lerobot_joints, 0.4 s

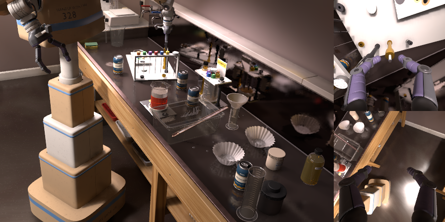R joints 102 80 -72 117 -83 3 -139, 415 -418 487, 54 17 -82, 3 -98 -18, 84, tips 0 -51 146, 0 50 146. L joints 75 85 -130 51 -42 30 13, 143 739 182, 0 0 -100, -55 84 0, 40, tips 0 29 146, 0 -28 147. Torso joints 748. Base. Camera 1450 -1269 1059, -46 73 -50, 82 56 7
{"right_j1.pos": 101.8, "right_j2.pos": 80.0, "right_j3.pos": -71.9, "right_j4.pos": 116.9, "right_j5.pos": -83.1, "right_j6.pos": 3.1, "right_j7.pos": -139.2, "right_grip.pos": 67, "right_thumb_x.pos": 0.0, "right_thumb_y.pos": -50.8, "right_thumb_z.pos": 146.0, "right_index_x.pos": 0.0, "right_index_y.pos": 49.9, "right_index_z.pos": 146.5, "left_j1.pos": 75.5, "left_j2.pos": 84.8, "left_j3.pos": -129.9, "left_j4.pos": 50.6, "left_j5.pos": -42.3, "left_j6.pos": 30.0, "left_j7.pos": 12.8, "left_grip.pos": 31, "left_thumb_x.pos": 0.0, "left_thumb_y.pos": 28.6, "left_thumb_z.pos": 146.1, "left_index_x.pos": 0.0, "left_index_y.pos": -27.6, "left_index_z.pos": 146.7, "t1.pos": 748.3, "forward.pos": 0.0, "left.pos": 0.0, "turn_left.pos": 0.0}

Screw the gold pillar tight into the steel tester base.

{"right_j1.pos": 102.2, "right_j2.pos": 79.8, "right_j3.pos": -71.7, "right_j4.pos": 116.8, "right_j5.pos": -83.5, "right_j6.pos": 3.3, "right_j7.pos": -139.2, "right_grip.pos": 67, "right_thumb_x.pos": 0.0, "right_thumb_y.pos": -50.8, "right_thumb_z.pos": 146.0, "right_index_x.pos": 0.0, "right_index_y.pos": 50.1, "right_index_z.pos": 146.5, "left_j1.pos": 63.9, "left_j2.pos": 83.3, "left_j3.pos": -121.4, "left_j4.pos": 49.1, "left_j5.pos": -38.7, "left_j6.pos": 30.8, "left_j7.pos": 14.9, "left_grip.pos": 32, "left_thumb_x.pos": 0.0, "left_thumb_y.pos": 28.6, "left_thumb_z.pos": 146.1, "left_index_x.pos": 0.0, "left_index_y.pos": -28.0, "left_index_z.pos": 146.8, "t1.pos": 746.1, "forward.pos": -0.1, "left.pos": 0.0, "turn_left.pos": 0.0}
